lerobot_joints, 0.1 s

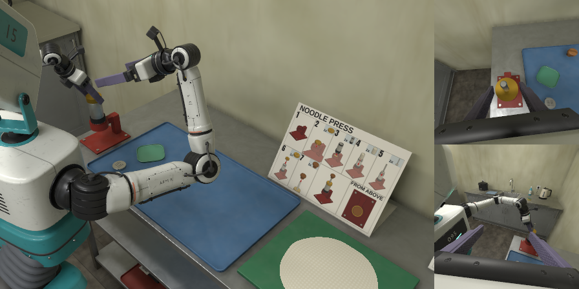R joints 76 29 -17 99 -64 95 -8, 387 -60 1282, -7 91 -40, 100 3 -9, 128. L joints 94 55 -80 101 -103 79 37, 580 257 1013, 48 -9 -87, -18 -98 0, 71. Torso joints 333. Base. Camera -464 -866 1880, 70 39 -60, 48 -88 0
{"right_j1.pos": 76.3, "right_j2.pos": 28.6, "right_j3.pos": -16.6, "right_j4.pos": 99.4, "right_j5.pos": -64.3, "right_j6.pos": 94.9, "right_j7.pos": -8.2, "right_grip.pos": 100, "left_j1.pos": 93.6, "left_j2.pos": 54.5, "left_j3.pos": -79.8, "left_j4.pos": 101.4, "left_j5.pos": -102.6, "left_j6.pos": 79.1, "left_j7.pos": 37.3, "left_grip.pos": 56, "t1.pos": 332.8, "forward.pos": 0.0, "left.pos": 0.0, "turn_left.pos": 0.0}

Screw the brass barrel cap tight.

{"right_j1.pos": 76.3, "right_j2.pos": 28.6, "right_j3.pos": -16.5, "right_j4.pos": 99.4, "right_j5.pos": -64.3, "right_j6.pos": 94.9, "right_j7.pos": -8.2, "right_grip.pos": 100, "left_j1.pos": 95.7, "left_j2.pos": 48.1, "left_j3.pos": -80.4, "left_j4.pos": 91.2, "left_j5.pos": -97.0, "left_j6.pos": 87.1, "left_j7.pos": 32.7, "left_grip.pos": 56, "t1.pos": 332.8, "forward.pos": 0.0, "left.pos": 0.0, "turn_left.pos": 0.0}
